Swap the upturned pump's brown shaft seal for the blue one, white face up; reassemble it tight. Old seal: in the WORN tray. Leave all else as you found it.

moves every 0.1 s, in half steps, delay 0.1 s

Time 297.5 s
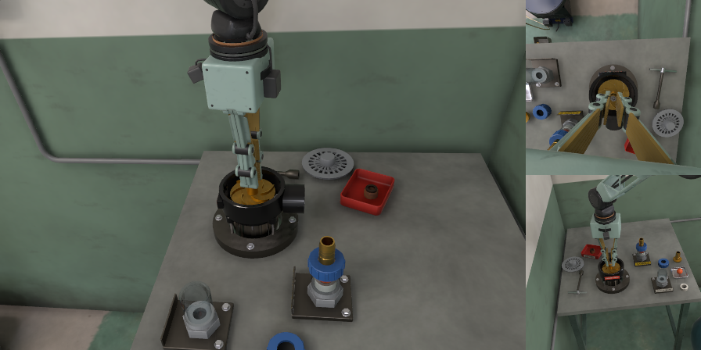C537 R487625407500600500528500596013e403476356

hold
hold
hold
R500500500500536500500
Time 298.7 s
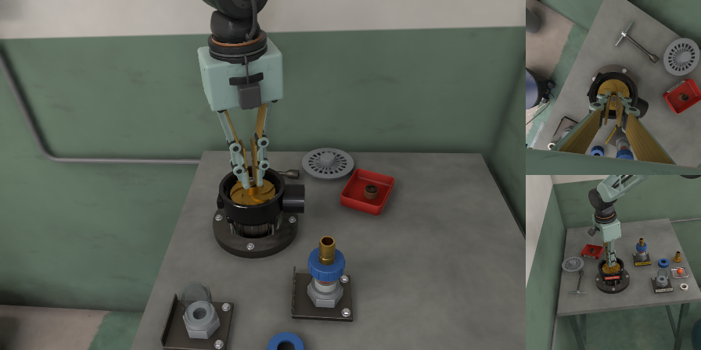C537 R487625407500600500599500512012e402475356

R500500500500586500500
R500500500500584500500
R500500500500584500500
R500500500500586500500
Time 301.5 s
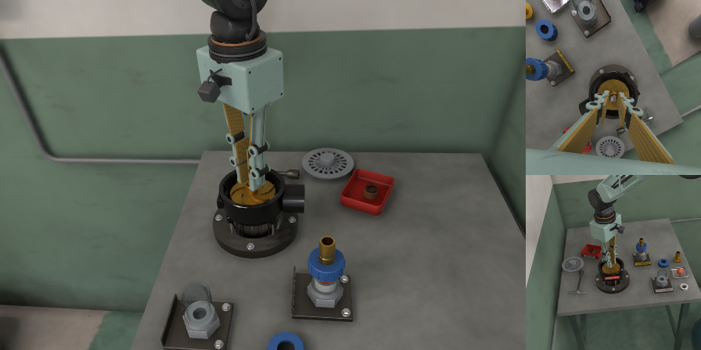C537 R487625407500600500431500573021e402476356

R500500500500490500500
R500500500500458500500
R500500500500430500500
R500500500500416500500
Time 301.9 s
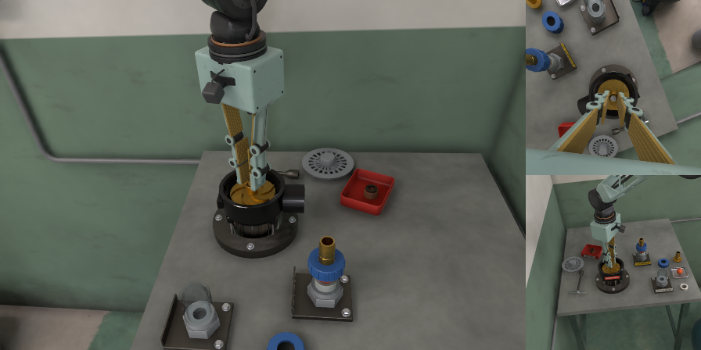C537 R487625407500600500419500558021e402476356

R500500500500414500500
R500500500500414500500
R500500500500414500500
R500500500500414500500
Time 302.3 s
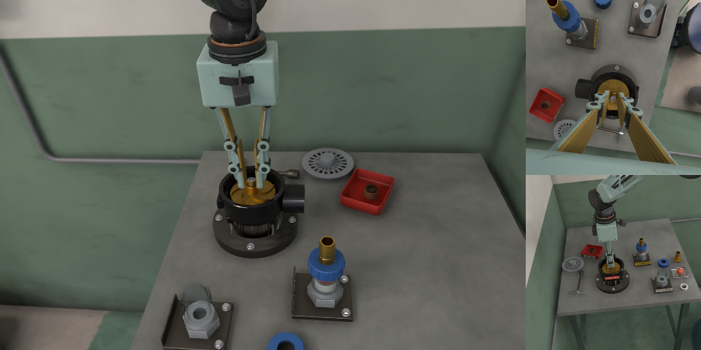C537 R487626407500600500400500492021e402475356

R500500500500414500500
R500500500500416500500
R500500500500414500500
R500500500500414500500
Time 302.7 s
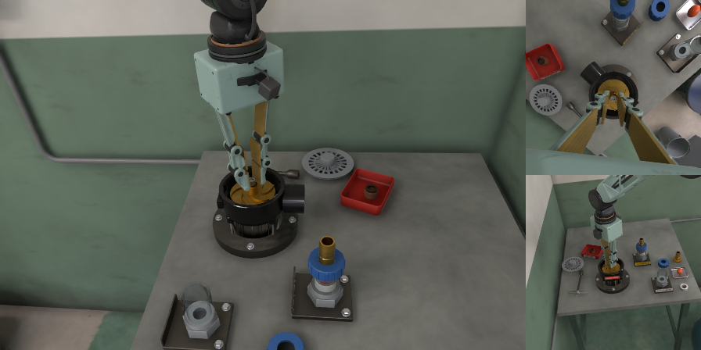C537 R487626407500600500418500442021e402475356

R500500500500414500500
R500500500500416500500
R500500500500416500500
R500500500500414500500
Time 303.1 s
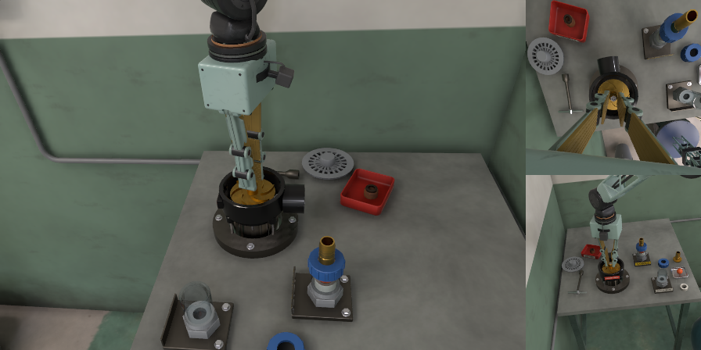C537 R487626407500600500475500403021e402475356

R500500500500414500500
R500500500500414500500
R500500500500416500500
R500500500500416500500
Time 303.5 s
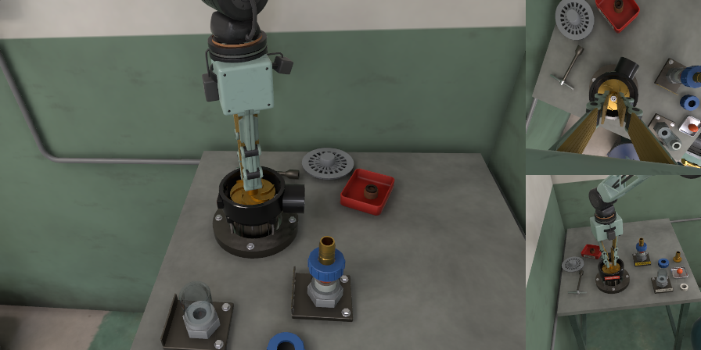C537 R487626407500600500536500407021e403476356

R500500500500414500500
R500500500500414500500
R500500500500416500500
R500500500500416498500
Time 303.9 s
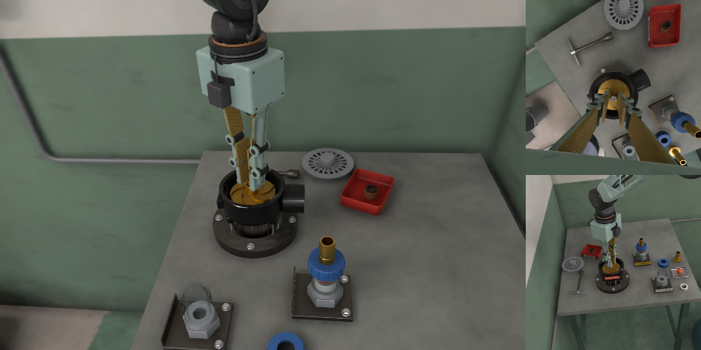C537 R487625407499600500583501445021e403476356

R500500500500414498500
R500500500500414500500
R500500500500414500500
R500500498500414500500
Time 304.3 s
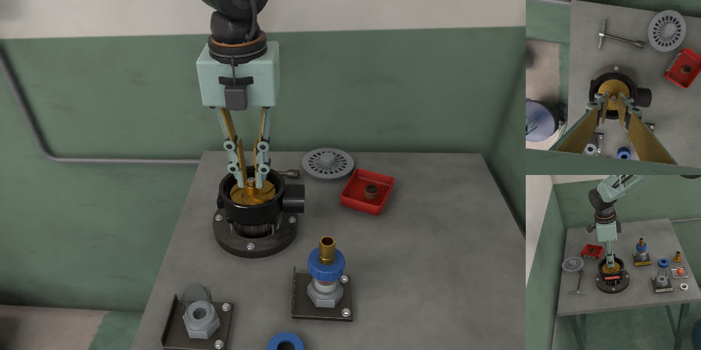C537 R487626407500600500600500504021e403476356

R500500498500416500500
R502500500500416500500
R500502502500414500500
R500500500500414498500
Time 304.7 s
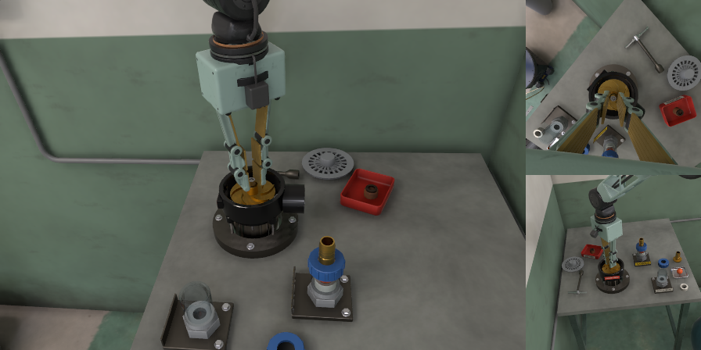C537 R487626407499600500579500561021e403476356

R500500500500414498500
R500500500500416500500
R500498500500432500500
R500500500500462500500
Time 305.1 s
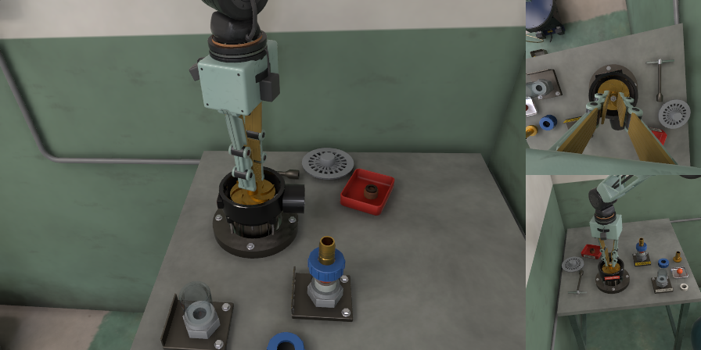C537 R487626407500600500538500593021e403476356

hold
hold
R500500500500502500479
hold
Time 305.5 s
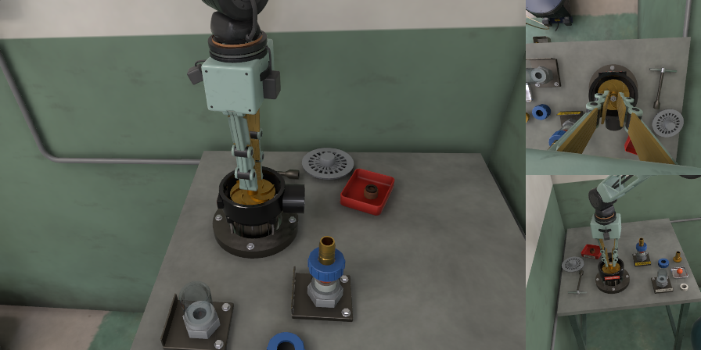C537 R487626407500600500528500596020e403476356

hold
hold
hold
hold
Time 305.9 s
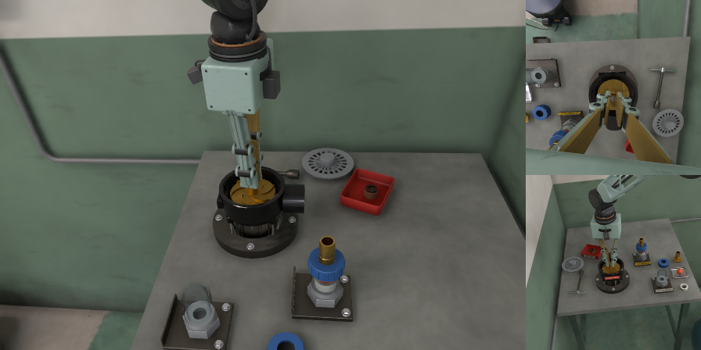C537 R487626407500600500528500596012e403476356

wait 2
R500500500500534500500
R500500500500568500500
R500500500500586500500
R500500500500586500500
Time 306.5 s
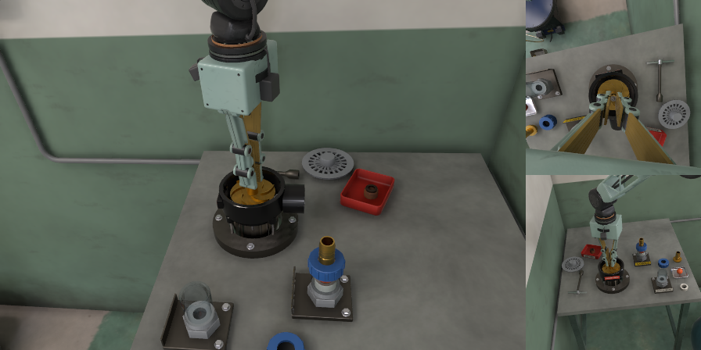C537 R487626407500600500550500587012e402476356

R500500500500586500500
R500500500500584502500
R500500500500584502500
R500500500500586500500
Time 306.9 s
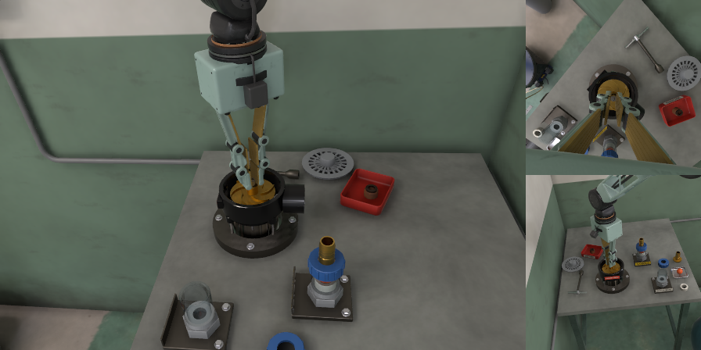C537 R487626407500600500591500541012e402476356

R500500500500586500500
R500500500500586500500
R500500500500584500500
R500500500500584500500
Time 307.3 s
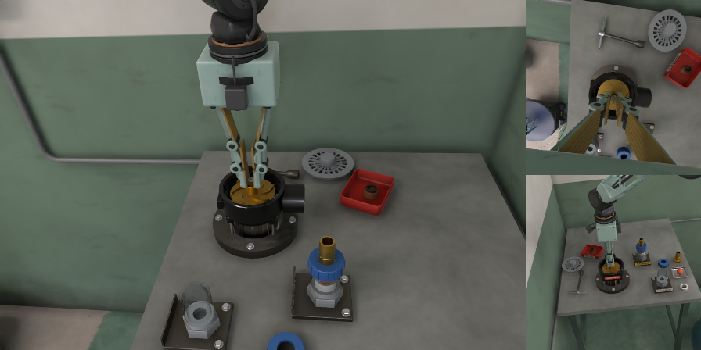C537 R487626407500600500596500473012e402476356

R500500500500586500500
R500500500500586500500
R500500500500586500500
R500500500500584500500
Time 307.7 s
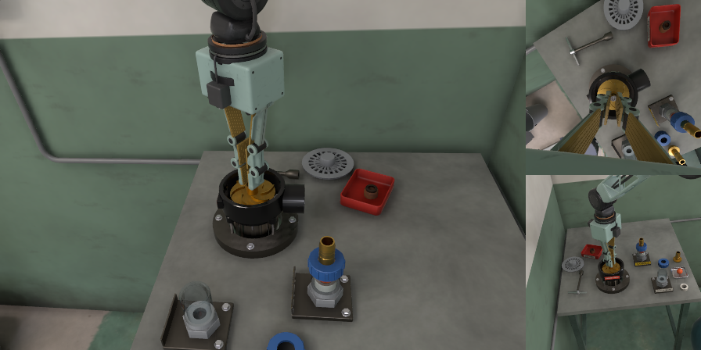C537 R487626407500600500569500427012e402476356

R500500500500584500500
R500500500500586500500
R500500500500586500500
R500500500500586500500
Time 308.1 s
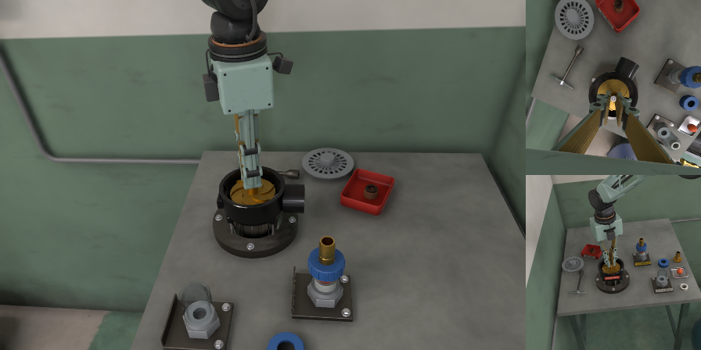C537 R487626407500600500514500401012e403476356

R500500500500586500500
R500500500500584500500
R500500500500584500500
R500500500500586500500
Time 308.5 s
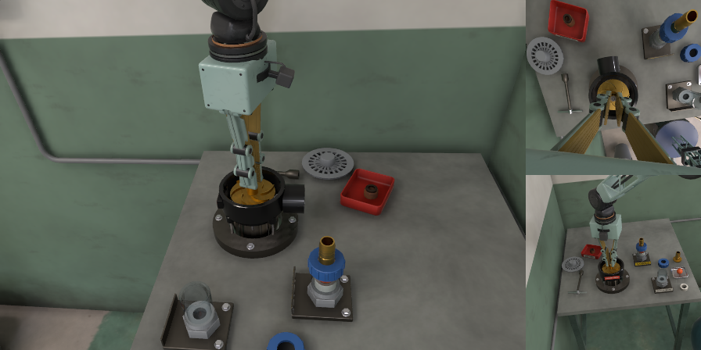C537 R487626407500600500454500411012e403476356

R500500500500586500500
R500500500500586500500
R500500500500586500500
R500500500500584500500
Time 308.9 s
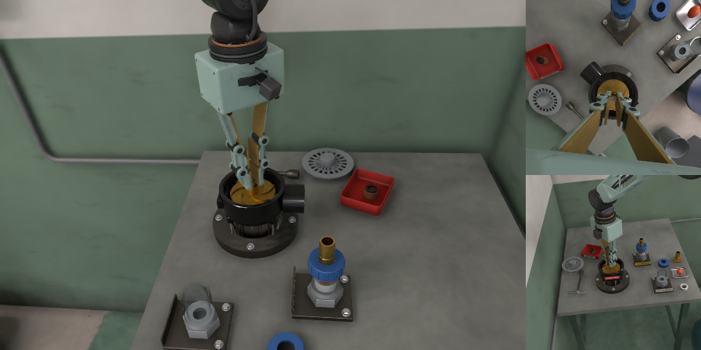C537 R487626407500600500408500462012e403476356

R500500500500584500500
R500500500500586500500
R500500500500586500500
R500500500500586500500
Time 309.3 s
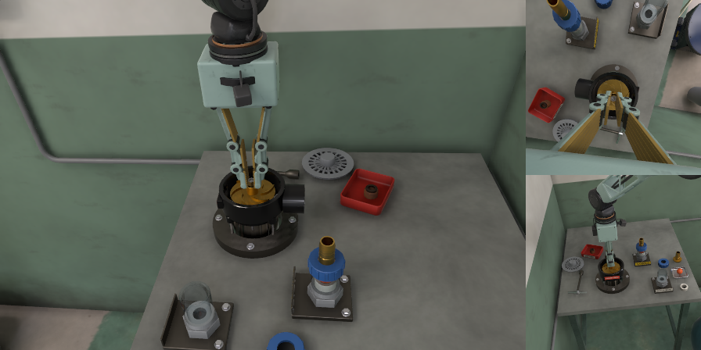C537 R487626407500600500403500523012e403476356

R500500500500586500500
R500500500500574500510
R500500500500544500509
hold
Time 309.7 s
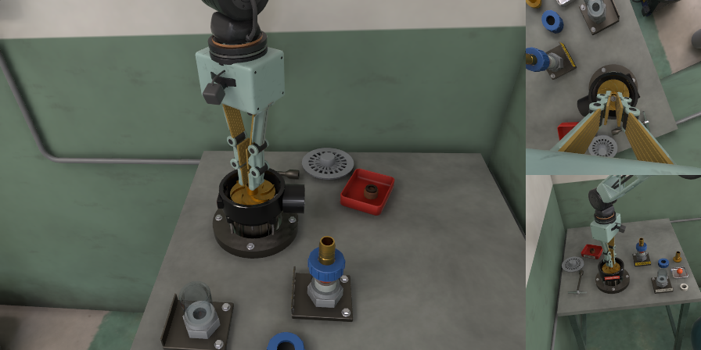C537 R487626407500600500426500568012e403476356

hold
R500500500500488500500
R500500500500458500500
R500500500500430500500
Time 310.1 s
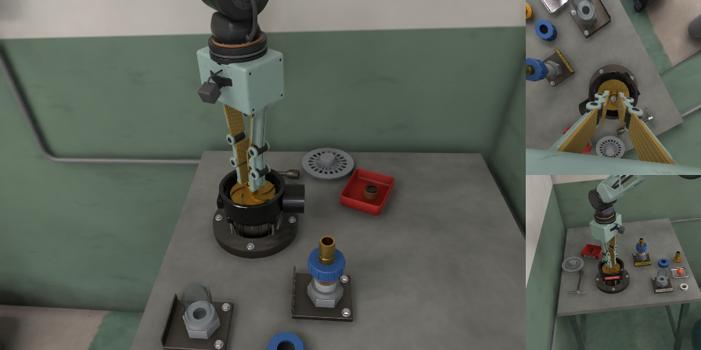C537 R487626407500600500427500569021e403476356

R500500500500418500500
R500500500500416500500
R500500500500416500500
R500500500500416500500
